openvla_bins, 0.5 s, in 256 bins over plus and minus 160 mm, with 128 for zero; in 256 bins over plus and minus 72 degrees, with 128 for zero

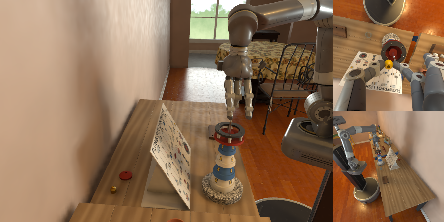R 237 -32 903, -1 90 44, 5 44 -90, 19, tips 0 -22 176, 30 100 175, 0 20 178, -30 94 176. Base. Camera 759, 1 -90 -43

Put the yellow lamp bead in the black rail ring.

131 151 125 128 130 129 7 128 128 128 128 128 128 128 128 128 128 128 128 128 128 128
